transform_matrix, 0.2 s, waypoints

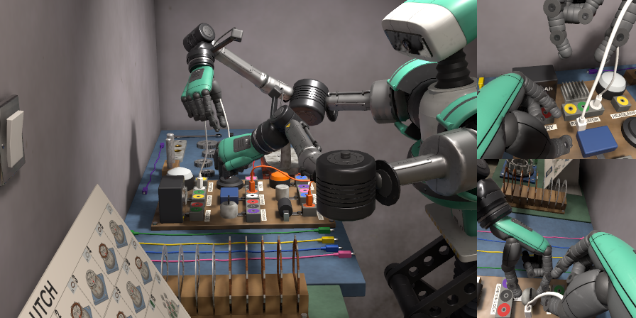R 548 -138 213, -36 13 -93, 34 94 0, 11, tips 15 28 124, 15 65 125, 7 44 74, -10 40 66, -21 39 60. L 522 -114 117, 9 -65 -75, -100 -8 -5, 13, tips 15 -27 125, 15 -67 125, 6 -44 75, -10 -40 66, -22 -39 60. Base. Camera 495 1373 591, 1 -96 -29, -100 0 -2
right matrix: -0.869 0.342 -0.357 0.548 0.317 0.940 0.127 -0.138 0.379 -0.003 -0.925 0.213; gripper: 0.011; thumb: 0.015 0.028 0.124; index: 0.015 0.065 0.125; middle: 0.007 0.044 0.074; ring: -0.010 0.040 0.066; little: -0.021 0.039 0.060
left matrix: 0.028 -0.996 0.089 0.522 -0.752 -0.080 -0.654 -0.114 0.658 -0.049 -0.751 0.117; gripper: 0.013; thumb: 0.015 -0.027 0.125; index: 0.015 -0.067 0.125; middle: 0.006 -0.044 0.075; ring: -0.010 -0.040 0.066; little: -0.022 -0.039 0.060
base: 0.000 0.000 0.000

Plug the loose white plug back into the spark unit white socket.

right matrix: -0.869 0.342 -0.357 0.548 0.317 0.940 0.127 -0.139 0.379 -0.003 -0.925 0.213; thumb: 0.016 0.028 0.124; middle: 0.007 0.043 0.074
left matrix: 0.052 -0.996 0.075 0.523 -0.774 -0.087 -0.627 -0.131 0.631 -0.026 -0.776 0.115; gripper: 0.014; index: 0.015 -0.067 0.126; middle: 0.006 -0.044 0.074; little: -0.021 -0.039 0.060
